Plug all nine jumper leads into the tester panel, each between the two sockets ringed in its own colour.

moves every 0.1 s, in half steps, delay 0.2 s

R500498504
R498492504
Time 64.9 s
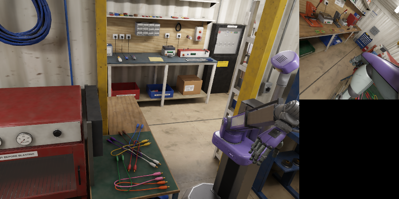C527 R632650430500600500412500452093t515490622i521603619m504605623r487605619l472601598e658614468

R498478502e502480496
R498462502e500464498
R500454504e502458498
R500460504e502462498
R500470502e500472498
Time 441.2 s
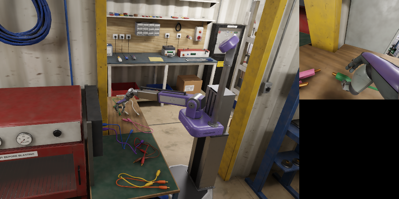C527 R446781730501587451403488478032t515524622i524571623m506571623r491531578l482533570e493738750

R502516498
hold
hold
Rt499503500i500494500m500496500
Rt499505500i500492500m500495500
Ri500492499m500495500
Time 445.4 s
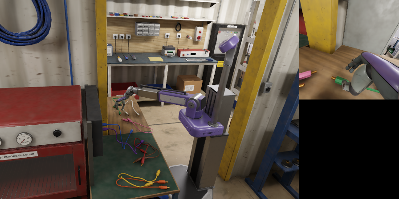C527 R445774735500587451403488478031t515524622i524571623m506571622r491531578l482533569e491731755

R493482533500494500500l500500501
R496500522500494500500
R502516504
R503524492
R503520488
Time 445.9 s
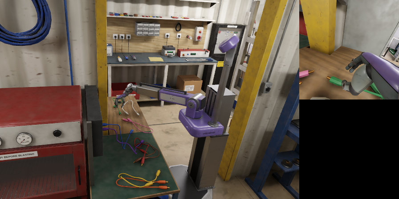C527 R444772741503587451404488474031t515524622i524571623m506571622r491531578l482532570e489730761

R503510494
hold
hold
hold
R503506490
R506516479
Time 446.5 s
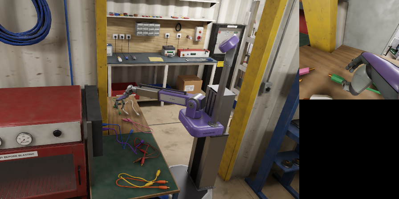C527 R444775739503587451404488474031t515524622i524571623m506571622r491531578l482532570e489732760

R508524475
R506528479
R504528484
R505528489500498500500
R503522494
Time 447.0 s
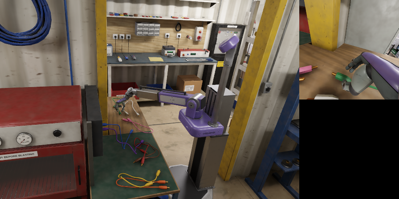C527 R446781735503587451404488474031t515524622i524571623m506571622r491531578l482532570e490738755

R502516498
hold
R500502500
Rt499500501i500496500m500499501l501500501
Rt499504501i500493500m500496501
Rt499504500i500493499m500495500
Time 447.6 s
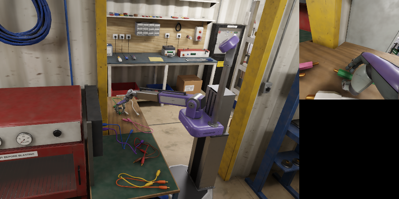C527 R446785734503587451404489473031t516525622i524571623m506571623r491531578l482532570e490741755

Rt499505500i500493499m500494500l500500501
Rt499505500i500494499m500494500
Ri500501500m500495500
Rt499500500m500494500
Rm500493499
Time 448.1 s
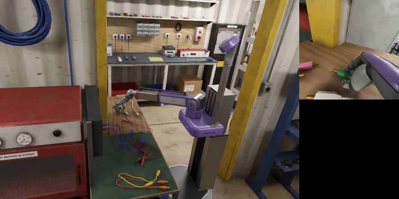C527 R446785734503587451404489473019t516529623i524562623m506564623r491531578l482532570e490741755

Rt499508498i500498500m500496498
Rt501520493i499492498m499491495r500499497l501500498
Rt502530487i498486496m499487493r501499496l502499496
Rt503530486i498486496m499484492
Rr500499496l502500496
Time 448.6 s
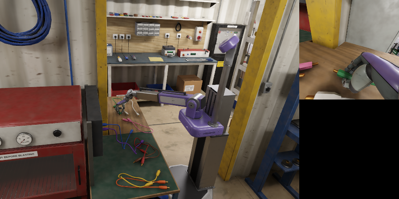C527 R446785734503587451404488473016t516531622i524563623m507562623r491531577l482532569e490741755

Rt503528487r500499496l501499496
Rt502525489i498488496m498485493r500499496
Rt501521491i498490497m498487494r500499496l501499496
Rt502524490i498488497m498486494r500499496l501500496
Rt502527488i497487496m498484493r500499496
Rt503528487i497486496r500499496l500500498
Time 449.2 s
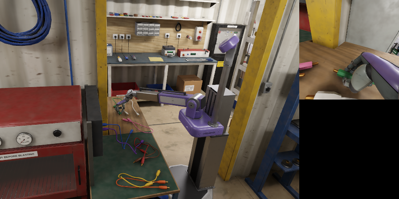C527 R446785734503587451404488473015t516532622i524562622m507562623r492529571l484530562e490741755

Rm498483492r500499496l500500498
Rr500500496
hold
R502494500
R502484500
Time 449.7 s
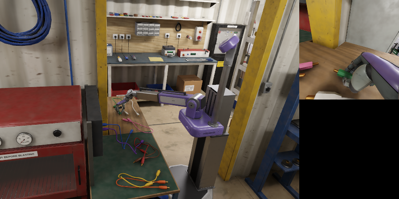C527 R446785734503587451404488473015t517532622i523563623m506562623r492528566l483530557e490741755

R501460492500504500500t502524490i499487497m500486494r500501498l500501500
R502434482500506500500t501519492i499490497m500489495
R506416459500512498500r500501498
R510408435502522498500t501521492i499490497m499487495r500500498
R512412410502530496500t502524490i499489497m499486494
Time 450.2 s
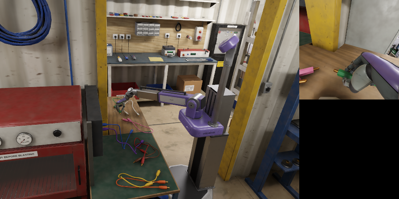C527 R446776732502587451404489476015t516531622i523562623m507562623r492529565l483531556e492730750

R514420392500536496500t502527488i499487496m499485493
R513430384500538496500t503528487i498486496m499484492
R515438382500540496500
R513442382500540496500
R513444380497540494500
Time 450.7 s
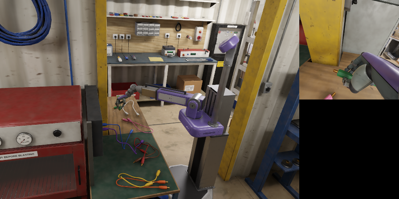C527 R448756707491588453400493504015t516532622i524562623m507562623r492529564l483531556e504713719

R511446380497538494500
R511448380498540496500
R508446379498540496500
R506448379496540496500
R504450379495538494500
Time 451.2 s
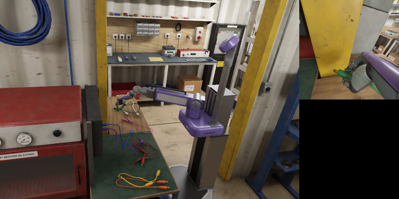C527 R451742677479588458408497539015t517532622i524562623m507562623r492529564l483531556e513701683

R502450379495538494500
R498448378495538494500
R496450378496538496500
R494452378496538496500
R490452378495538494500
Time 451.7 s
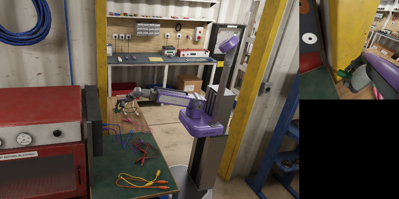C527 R451729646470588464426502567015t517532622i524562623m507562623r492529564l483531556e513689649

R486454379495536494500
R482454377493534495500
R480458377493534495500
R478460380494534497500
R477472388494530497500
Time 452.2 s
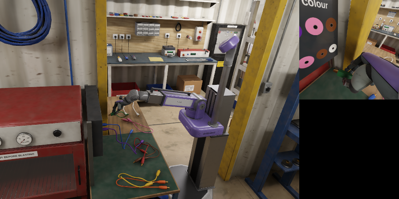C527 R447718614463588472451507587015t517532622i524562623m507562623r492529564l483531556e503678614

R475490408494524497500
R476506436496518498500
R481516466
R489514489498502498500
hold
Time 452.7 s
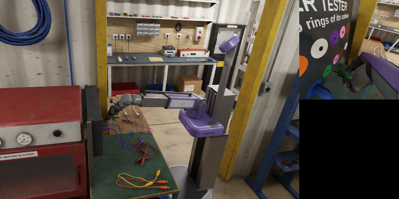C527 R441715590459588477473512595015t516532622i524562623m507562623r492529564l483531556e492675590

hold
R502498504
R502498504
hold
hold
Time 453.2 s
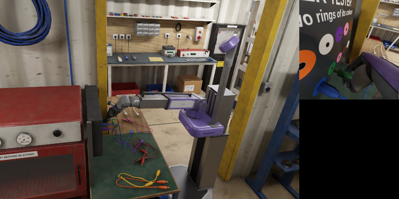C527 R440716590460589477473513595015t516532622i524562623m507562623r492529564l483531556e492675590

R503496506
R503496508
Rt503527488
hold
hold
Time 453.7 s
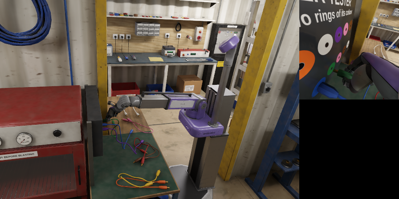C527 R440716590460589477473513595015t516532622i524562623m507562623r492529564l483531556e492675590

hold
R496496502500504500500
R492496501500506502500
R488496499
R488498499500502500500
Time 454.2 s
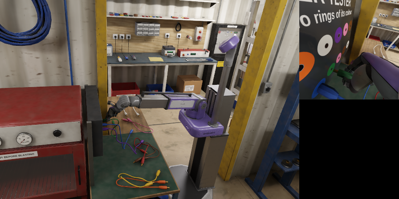C527 R439716590459588478474512596015t517532622i524562623m507562623r492529564l483531556e491675589

R488498499
R490498499
R492496501
R492498501
hold
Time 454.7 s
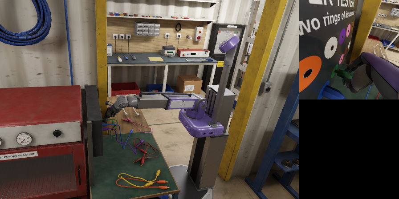C527 R437716589459588478475512596015t516532622i524562623m507562623r492529564l483531556e488675588

hold
hold
R492500499t507538479i497479492m498477487
R488500499t508542475i496476491m498475486
R486502497t508544473i495474490m498473484
R485502495i494475490m498473485
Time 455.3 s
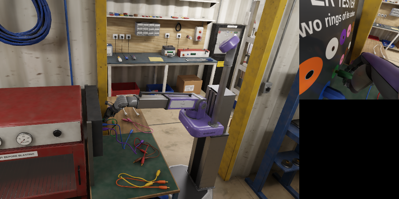C527 R435716589459588478475512596014t516532622i526561622m507561623r492529564l483531556e487675588

R485500493
R483502494t509545472m499474485
R483504494
R481504492
R481504492t509546470m500474485
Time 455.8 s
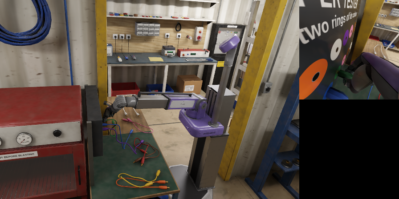C527 R434716588459588478476512596014t514532622i521561622m505561623r492529564l483531556e485675587

hold
hold
R479506494
R481506494
hold
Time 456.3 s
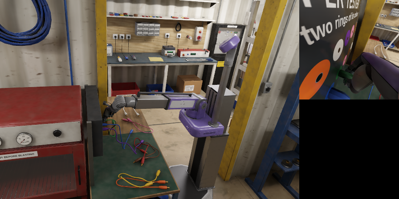C527 R433716588459589478476512596014t512533621i521562623m504562624r492529564l483531556e483675586

R483506494
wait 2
R491504495
R496504498
R502502504
R505500508t507536481i499481494m501479490
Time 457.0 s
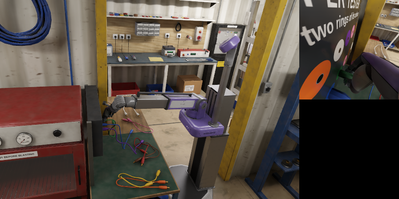C527 R433716588459588478476512596014t513532621i521561623m504562624r492529564l483531556e484675586

Rt501514495i500493498m500493497r500500499
Rt499500500i500501500m501501500r500500499
Rt499500500i500501500m504503501r499500500
Rt499500500i499501500m502502500r499500500
R507490507t499500499r500500499
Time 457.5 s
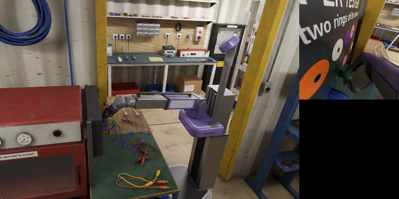C527 R433716588459588478475512596018t513530622i521563623m503563624r492529564l483531556e485675587

R516480517500502500500t499498499i499503500m500503500r501500500
R528472542502506500500t500494499i500507500m501506500r500500503l500499504
R539476567502510502500t501492499i502509500m501507499l500500504
R545496594504514502500t502495500i503506500m502505499r499502509l499501507
R549518612506520501500t502499501i502502500l500500505
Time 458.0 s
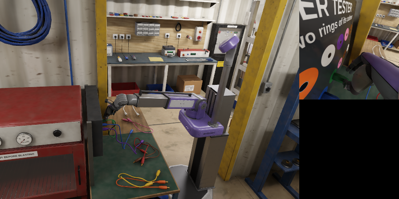C527 R438712596458588480479511597029t513525621i521569623m505569624r492528567l483531559e489672593

R546538620508522499500i501499500r499501505l500501509
R542550619508524499500i501499500r499501505l500501508
R540560621508524499500t500501500r500501503l500501506
R539564617508522501500r500501503l500501502
R539566613508522499500l500501502
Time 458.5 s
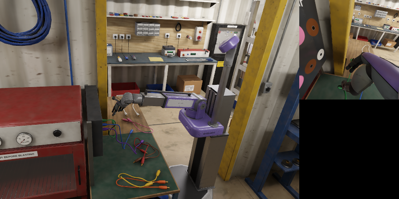C527 R449722625455589493497506600032t515524622i524571623m506571623r491531577l482532569e498682612

R539568613508524499500
R539570613508524499500
R537572611508522499500
R535572609508522497500
R535572609508522497500
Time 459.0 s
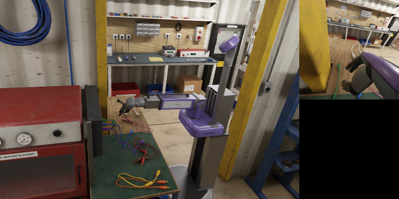C527 R458740654455589508516499599032t515524622i524571623m506571623r491531578l482532570e504699631

R537574609508522497500
R534574607508522497500
R532576607508522497500
R528576604508520495500
R521574592506518495500
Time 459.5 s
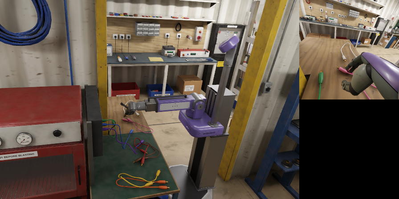C527 R467759682459589521534493594032t515524622i524571623m506571623r491531578l482532570e506716649

R511568573506514497500
R501552548504510500500
R494534525
R495516511
hold
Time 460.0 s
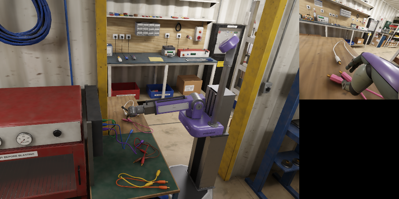C527 R470774698463588529544489589032t515524622i524571623m506571623r491531578l482532570e504730660

hold
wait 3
R500500498
R500500496
hold
hold
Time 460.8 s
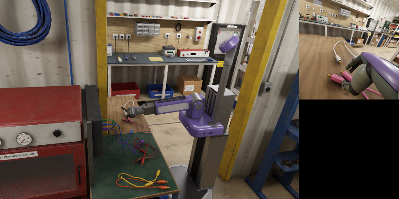C527 R469775698463588529544489589032t515524622i524571623m506571623r491531578l482532570e503730660

hold
R488506503500500498500
R478514506
R473522507498500498500
R476522504
R484520504
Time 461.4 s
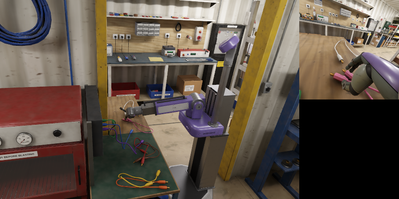C527 R466778699464589529543489589032t515524622i524571623m506571623r491531578l482532570e499733660

R496518502
hold
R504504504
R505502508
R507500511
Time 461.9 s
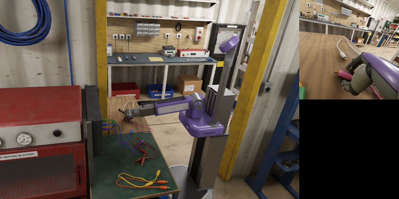C527 R464781699464589528543489589031t515524622i524571623m506570622r491531578l482532570e497736661

R507502513
R507502513m500504502
R503504510m500506502
R500508504m500508503
R498514496m500509503
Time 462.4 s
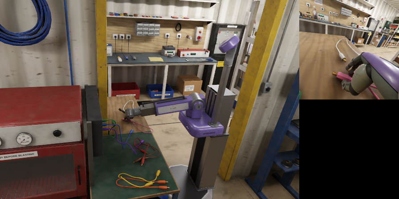C527 R465781701465589528543489589029t515524622i524571623m506565621r491531578l482532570e498735663

R497518494m500511504
R498522496m499512504
R500522502498500500500t500502500m499507503
R502522504t500505500i500496500m499501503
R505520508m498501503
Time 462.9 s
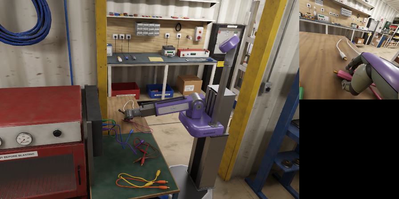C527 R464782700465589529543488589028t515524622i524571623m508564620r491531578l482532570e497737661

Rt500505500i500496500m499503501
R503504506t500504500i500496500
Rt500504500i500496500
Rt500504500i500496500
Rt500499500i500496500
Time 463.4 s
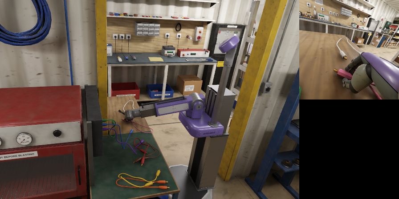C527 R464784700465589529543488589019t515531622i524565623m507565622r491531578l482532570e497738662

Rt501506498i499497499m499499500r500500499l501500500
Rt502517493i498492498m499494498r500499496l501499497
Rt504528487i498487496m499489496l502499496
Rt504528487i498486496m499489496r500499496
Rt503527488i498485496m499488496r500499496l502499496
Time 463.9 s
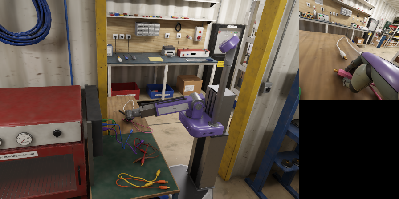C527 R464784700465589529543488589016t515533621i523564623m507564621r492531576l482532568e497738662

R502502502r500499496l501499496
R502492502r500499496
R500476500i498485495r500499496l501499496
R499446492498498502500t503522490i498487496m499489495r500499496l501500496
R498420480498494502500t503517493i498490497m500491496r500499496
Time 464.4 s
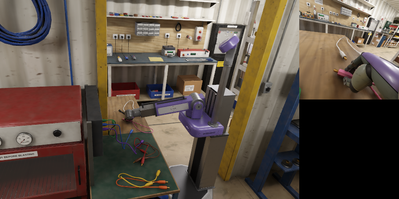C527 R464783700465589528543489589015t515534621i524563623m506565622r492529571l483530562e497737662

R498402456496490502500t503519492i498489497r500499496
R494398434496484502500t503522491i498487497m500489496r500499496l500500498
R490402413494480503500t503524489i498485496m499488495r500500496
R486412401494478503500t504525488m499487494l500501499
R484420395494476503500r500500497
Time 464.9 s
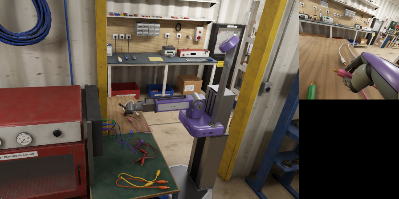C527 R463760687461589521534492594015t515534621i524563623m506565622r492528566l483530558e501717653

R484424391492476503500r500500497
R481428389492474503500
R479430389492474503500
R477430390492474501500
R473430388490476501500
